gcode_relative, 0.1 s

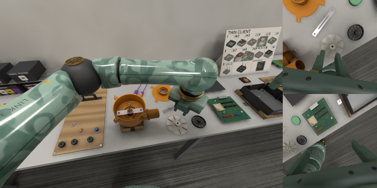R 419 -491 1057, -1 0 -100, -17 -99 0, 110. L 418 -162 925, 13 -9 -99, -58 -81 0, 27. Base. Head 0 48. Camera 178 -1 1292, 67 0 -74, 0 -100 0

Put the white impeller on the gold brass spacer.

T2 G91 G1 X-1.2 Y-4.6 Z-20.6
